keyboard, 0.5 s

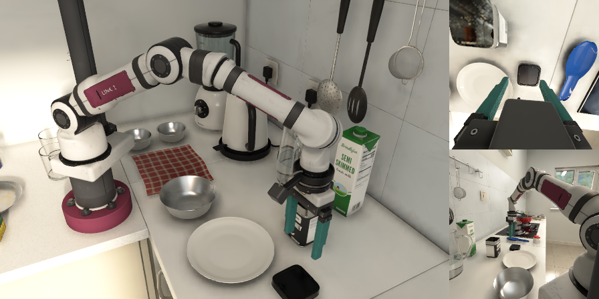R 153 504 501, 0 100 1, 50 1 -87, 68. Camera 618, 0 51 86, 100 0 0

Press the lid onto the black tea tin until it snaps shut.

> a7 f65 s20 z12
